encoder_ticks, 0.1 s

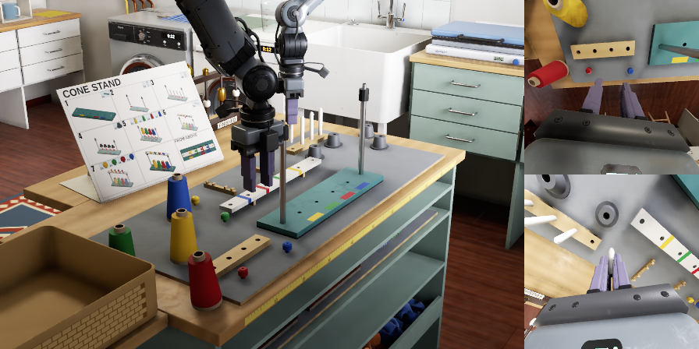R joints 68 30 -114 78 -52 -11 93, 457 -214 128, 0 0 -100, -71 71 0, 11. L joints 61 73 -122 128 -40 -40 -66, 181 318 185, 0 0 -100, -25 -97 0, 33. Torso joints 712. Base. Camera -615 1397 742, 55 -75 -37, -81 -59 -1
2827,2393,749,2935,1460,1920,3103,11,2739,2879,664,3506,1591,1596,1298,33,712,0,0,2048

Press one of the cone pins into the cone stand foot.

2816,2353,758,2981,1436,1875,3178,0,2740,2880,664,3507,1590,1596,1298,33,712,0,0,2048
